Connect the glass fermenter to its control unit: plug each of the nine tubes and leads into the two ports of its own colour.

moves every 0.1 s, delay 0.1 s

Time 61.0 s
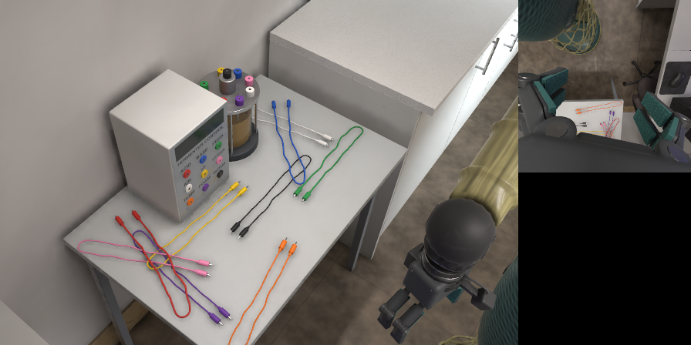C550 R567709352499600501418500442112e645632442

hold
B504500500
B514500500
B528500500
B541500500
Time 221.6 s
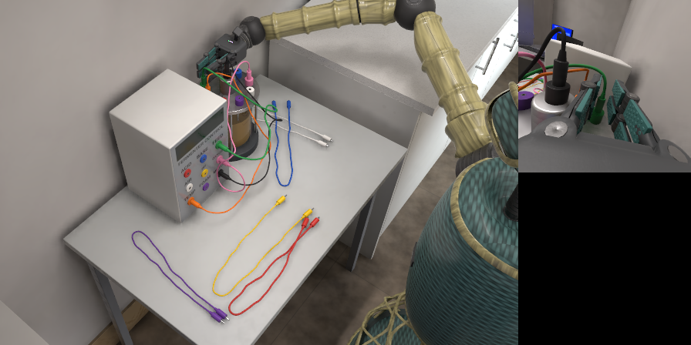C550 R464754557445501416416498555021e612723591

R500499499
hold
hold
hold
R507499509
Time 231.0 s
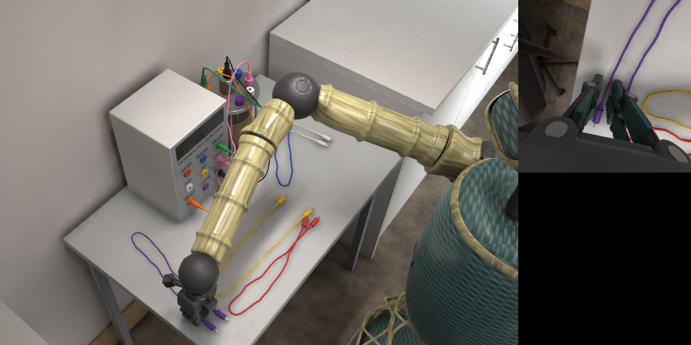C550 R465816401488599510561499579018e524724499

R501487499499500499540
R503486498496500495540e501505510
R503489498493500491540
R503492498492500489534
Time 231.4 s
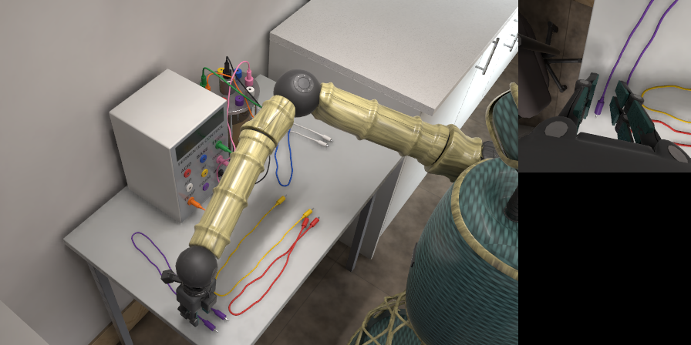C550 R466811401493600505561500579044e525723500

R503492497492500490500
R503494498495500493500
R501497500497500496500
hold
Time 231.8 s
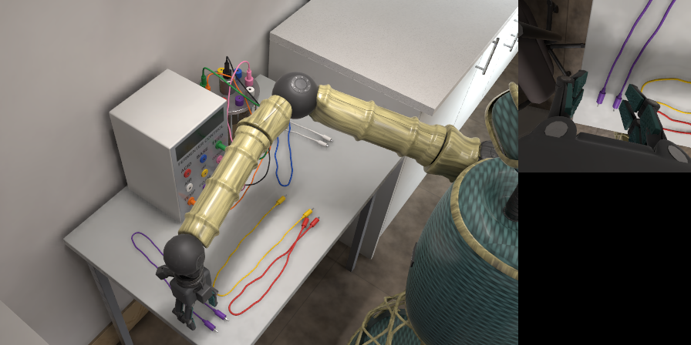C550 R467808400506600496561500580066e524729504

hold
hold
R502504499501500501460
R504508498502500502460
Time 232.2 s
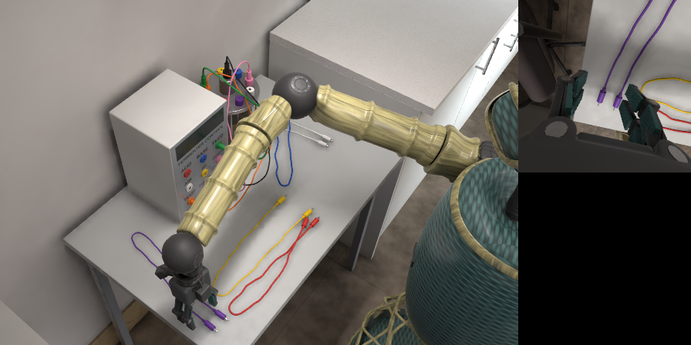C550 R467808400506600495561500579066e524729505

R505510498502501502464
R504510499502501502500
R503511500e498505498
R501511499e498508500
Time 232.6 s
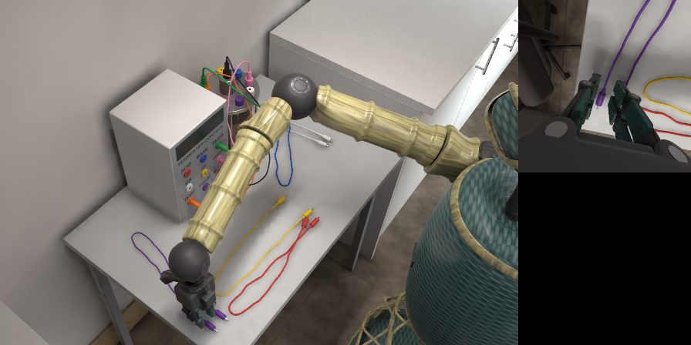C550 R468813399503600498561499579026e524729503

R500511499e498507499
R500509500e498505498
R501506500e499503500
R501503500e499502499
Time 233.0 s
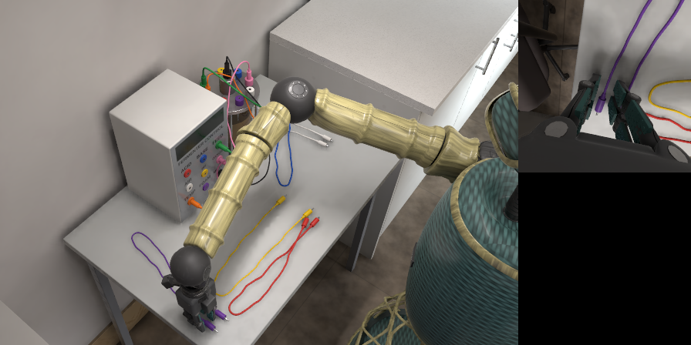C550 R468817399503600498561499579026e523731503

R500501500
R500501500500500500475
hold
hold
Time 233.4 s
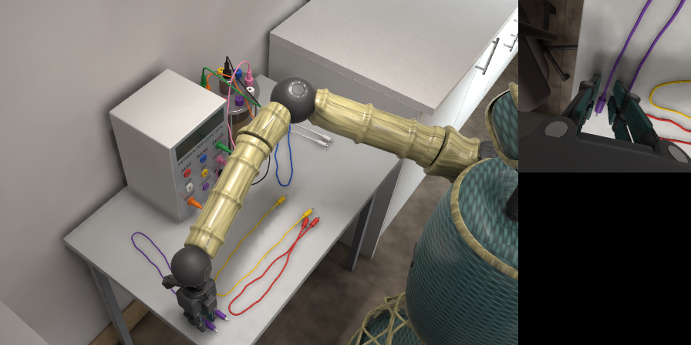C550 R469817399503600498561500579016e523732503

hold
hold
hold
R501489500
R501475500500501500500
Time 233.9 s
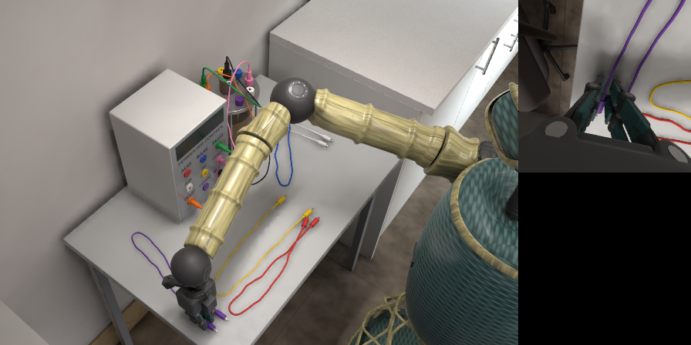C550 R469817399503600498562500579012e523732503

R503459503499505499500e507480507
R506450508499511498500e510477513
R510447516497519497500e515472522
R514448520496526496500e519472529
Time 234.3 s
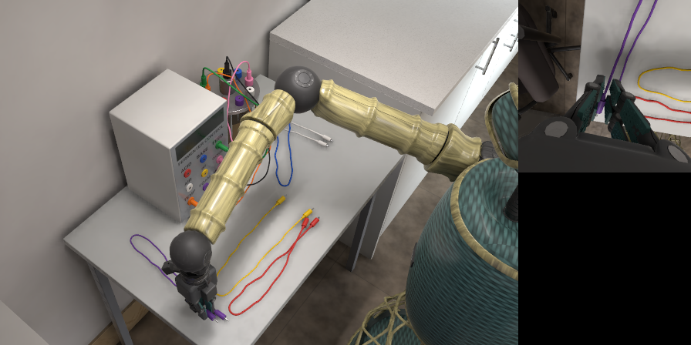C550 R470802401504600497568500573012e526723506

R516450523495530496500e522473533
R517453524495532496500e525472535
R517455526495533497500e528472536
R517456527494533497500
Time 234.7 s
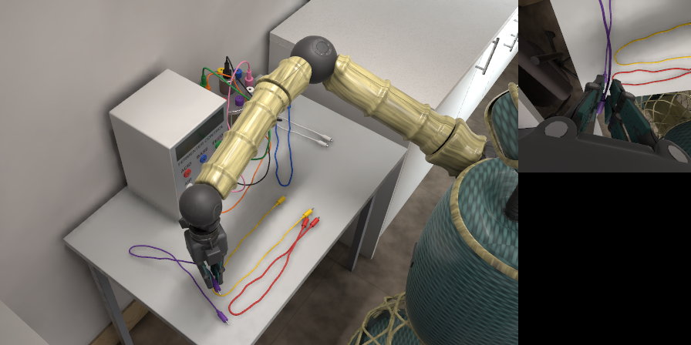C550 R477780410505599487593501538012e536711520

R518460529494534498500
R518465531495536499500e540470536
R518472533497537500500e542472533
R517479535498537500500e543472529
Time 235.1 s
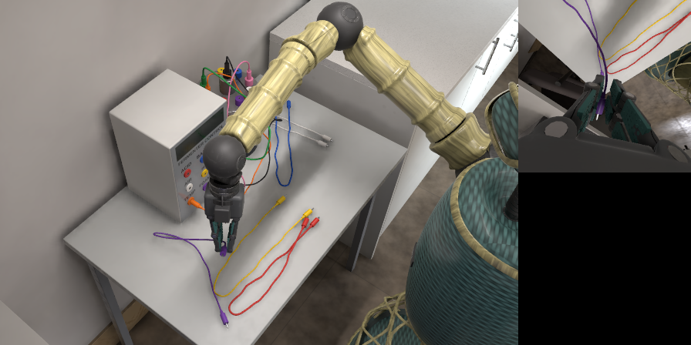C550 R485762423497597478599500486014e552697536

R515490536499538500500e542472523
R512501537500539499500e538473516
R509513536502539498500e531476508
R506522535503539497500e522480501
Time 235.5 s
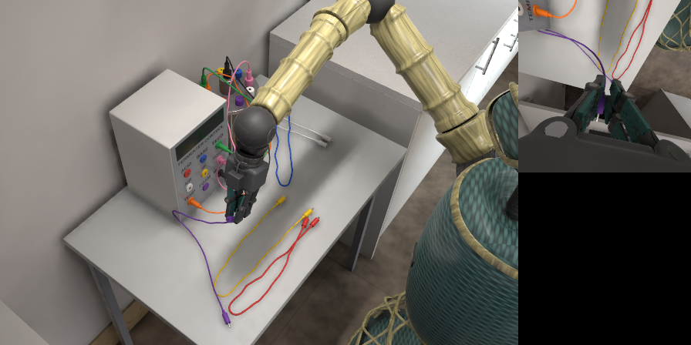C550 R491758439484597481575500434013e570686546

R503530534503538496500e514484496
R501535532503537496500e507487493
R500539531503536495500e500492491
R498541530502535494500e495496491
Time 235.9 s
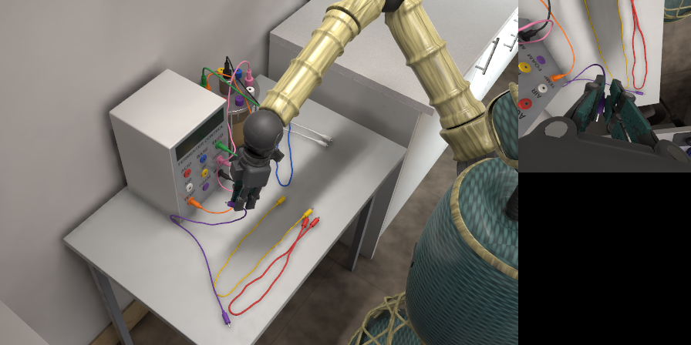C550 R493770454482598495527500404013e577679546

R496542529500535494500e491500492
R494543529500535494500e488504493
R492543530499533495500e487509496
R488540530499530496500e487512499
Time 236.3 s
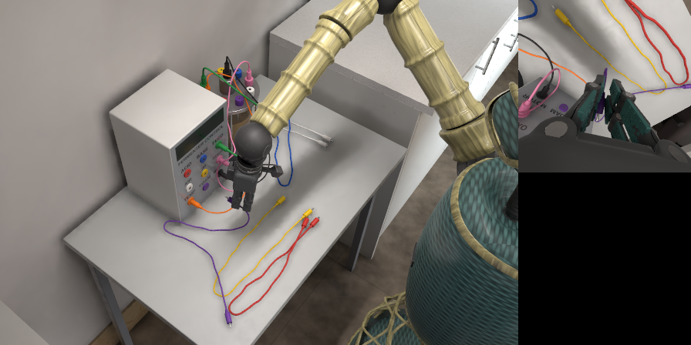C550 R492789467490599503475500403013e574679543

R482529529499523497500e487514502
R477519526499515498500e489515504
R479509520e493511503
R485502512e496506502
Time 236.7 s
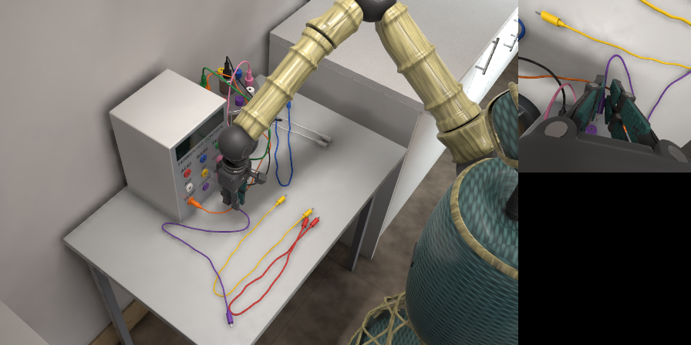C550 R485802480497600503442501418013e568685544

R491498506e498503501
R495499503
R498500501500500500500
hold
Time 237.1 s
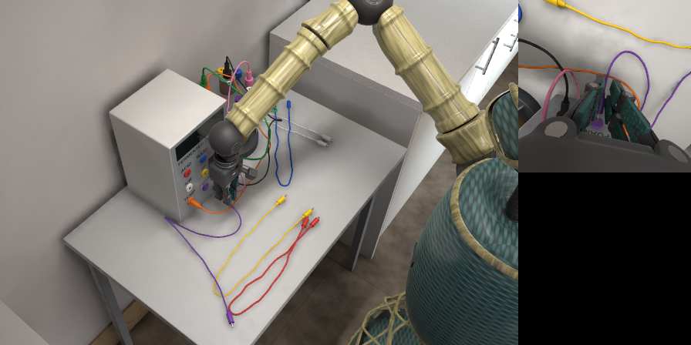C550 R480803484496600503442501419013e567687545

hold
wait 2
R499500499
R498500498
R496500497
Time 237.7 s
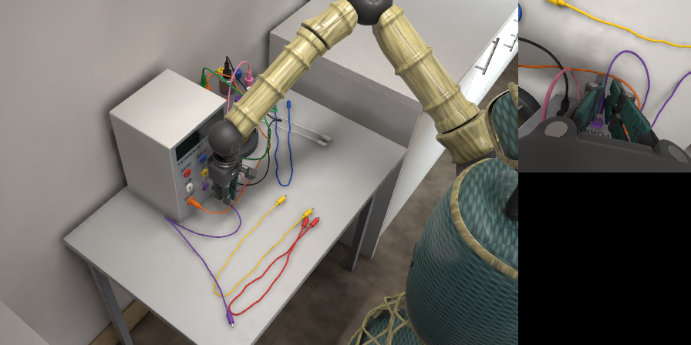C550 R480803484497600503442500419013e567687544

R496500498
R496500500
R496500502
R496500503
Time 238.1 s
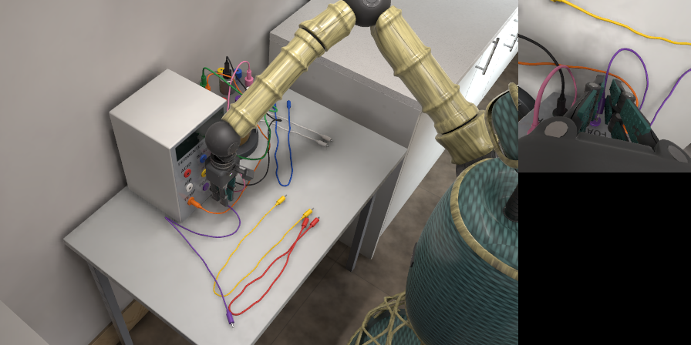C550 R478803483497600503442501419013e566688543

R496500503501500501500
R496500503502500502500
R496500503503500504500
R496500502503500505500
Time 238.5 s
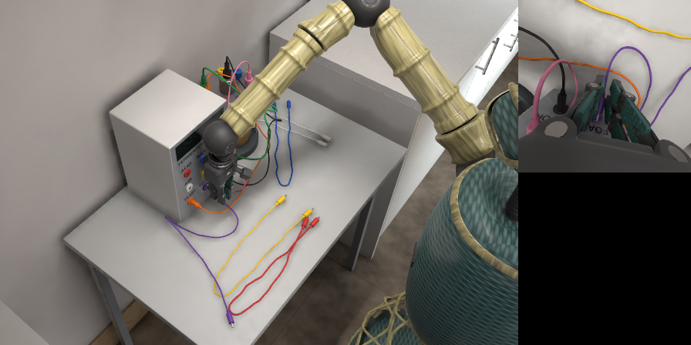C550 R476803485495600504442501419013e565688543

R496500502503499505500
R496500503503500503500
R496500503e499501500
R494500504501500501500
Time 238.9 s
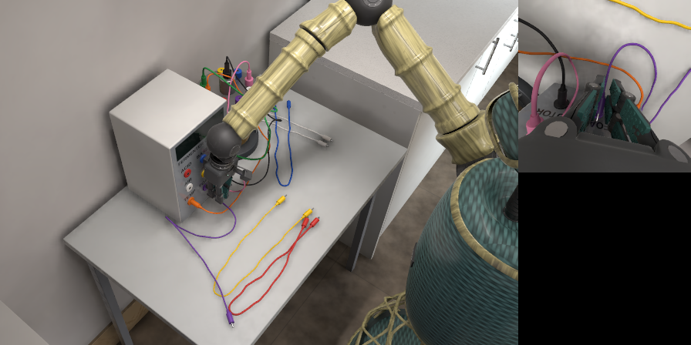C550 R475803486489599509442501419013e566685540

R493499505
R494499504
R493498505
hold
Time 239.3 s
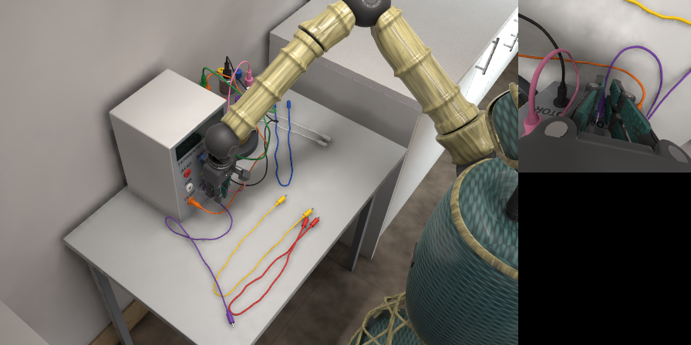C550 R474804486490599509442501419013e565686541

hold
hold
R496497503
hold
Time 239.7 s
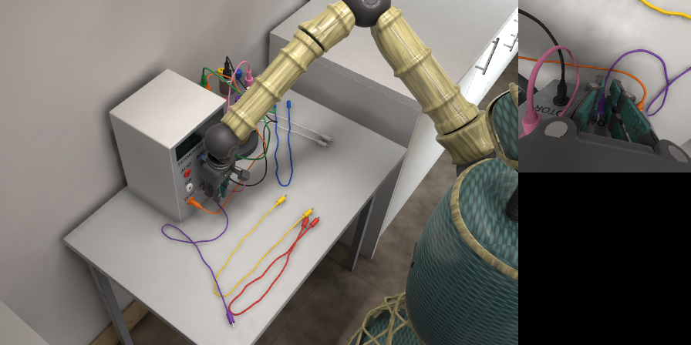C550 R473804487488599510442501419013e565686540

R498497502
R500497500
R502497499
R503498498
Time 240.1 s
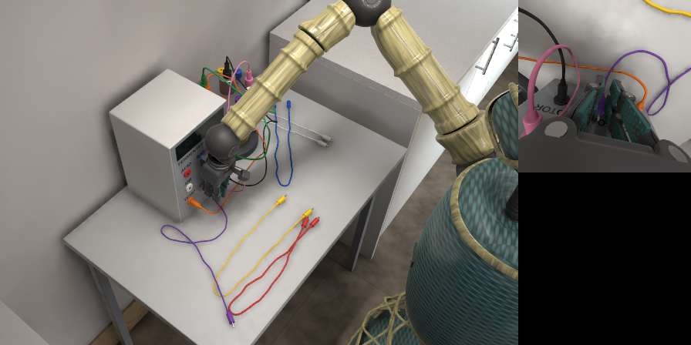C550 R473804487488599510442501419013e565685540

R505499496
R506500495
R508499494
R509499494
